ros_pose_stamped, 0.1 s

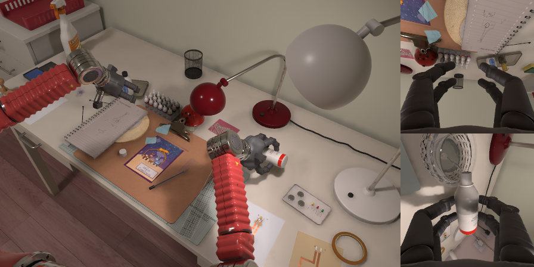R 656 -440 81, 56 -53 -63, 67 -16 73, 35, tips 18 -26 146, 18 25 146, -18 25 146, -18 -26 146. L 736 63 164, 58 -11 -81, 18 98 0, 44, tips 18 30 146, 18 -30 147, -18 -30 146, -18 30 147. Camera -9 -373 838, 67 16 -72, 24 -97 2
right_pose: {position: {x: 0.6559, y: -0.4402, z: 0.0807}, orientation: {x: 0.756, y: 0.496, z: 0.099, w: 0.416}}
right_gripper: {position: 0.0349}
right_thumb: {thumb_x: 0.0184, thumb_y: -0.0255, thumb_z: 0.1456}
right_index: {index_x: 0.0184, index_y: 0.0254, index_z: 0.1460}
right_middle: {middle_x: -0.0184, middle_y: 0.0253, middle_z: 0.1459}
right_ring: {ring_x: -0.0184, ring_y: -0.0257, ring_z: 0.1457}
left_pose: {position: {x: 0.7357, y: 0.0633, z: 0.1636}, orientation: {x: 0.088, y: 0.947, z: -0.028, w: 0.309}}
left_gripper: {position: 0.0441}
left_thumb: {thumb_x: 0.0181, thumb_y: 0.0301, thumb_z: 0.1463}
left_index: {index_x: 0.0184, index_y: -0.0301, index_z: 0.1465}
left_middle: {middle_x: -0.0184, middle_y: -0.0298, middle_z: 0.1462}
left_ring: {ring_x: -0.0184, ring_y: 0.0304, ring_z: 0.1466}

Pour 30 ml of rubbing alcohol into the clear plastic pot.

right_pose: {position: {x: 0.6567, y: -0.4403, z: 0.0820}, orientation: {x: 0.755, y: 0.497, z: 0.096, w: 0.418}}
right_gripper: {position: 0.0200}
right_thumb: {thumb_x: 0.0184, thumb_y: 0.0004, thumb_z: 0.1355}
right_index: {index_x: 0.0184, index_y: -0.0126, index_z: 0.1281}
right_middle: {middle_x: -0.0184, middle_y: -0.0126, middle_z: 0.1279}
right_ring: {ring_x: -0.0184, ring_y: 0.0117, ring_z: 0.1292}
left_pose: {position: {x: 0.7357, y: 0.0632, z: 0.1637}, orientation: {x: 0.088, y: 0.947, z: -0.028, w: 0.309}}
left_gripper: {position: 0.0440}
left_thumb: {thumb_x: 0.0181, thumb_y: 0.0302, thumb_z: 0.1463}
left_middle: {middle_x: -0.0184, middle_y: -0.0294, middle_z: 0.1462}
